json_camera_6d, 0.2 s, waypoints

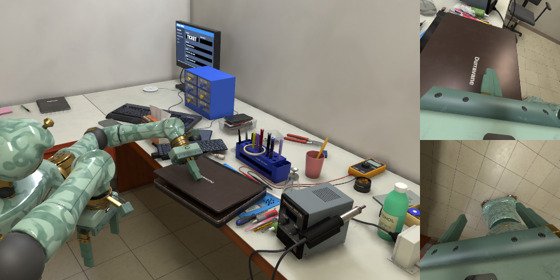R -258 251 922, -2 90 43, -27 41 -87, 110. L -43 129 1339, 46 83 -33, -76 17 -63, 0. Camera 766, 2 -90 -43
{"right": {"position": [-0.258, 0.251, 0.922], "rotation": [0.962, 0.136, -0.235, -0.271, 0.409, -0.872], "gripper": 0.110}, "left": {"position": [-0.043, 0.129, 1.339], "rotation": [0.465, -0.538, -0.703, -0.759, 0.167, -0.630], "gripper": 0.000}}

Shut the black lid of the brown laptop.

{"right": {"position": [-0.256, 0.251, 0.923], "rotation": [0.962, 0.137, -0.235, -0.271, 0.407, -0.872], "gripper": 0.110}, "left": {"position": [-0.045, 0.157, 1.350], "rotation": [0.424, -0.492, -0.761, -0.764, 0.258, -0.592], "gripper": 0.000}}
